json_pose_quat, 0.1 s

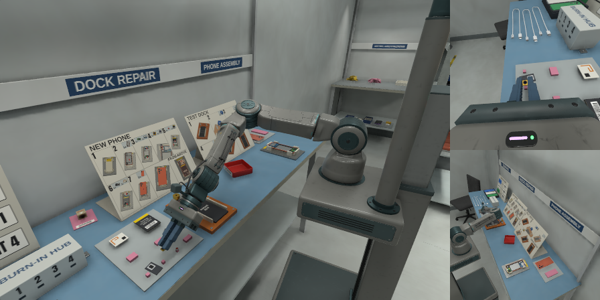R 468 556 69, 14 81 -58, 98 -17 0, 11. Camera 47 947 614, 44 -80 -42, -88 -48 -1
{"arm": {"position": [0.468, 0.556, 0.069], "rotation": [0.295, -0.679, -0.571, -0.354], "gripper": 0.011}}

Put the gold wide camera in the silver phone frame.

{"arm": {"position": [0.471, 0.510, 0.089], "rotation": [0.295, -0.680, -0.571, -0.354], "gripper": 0.000}}
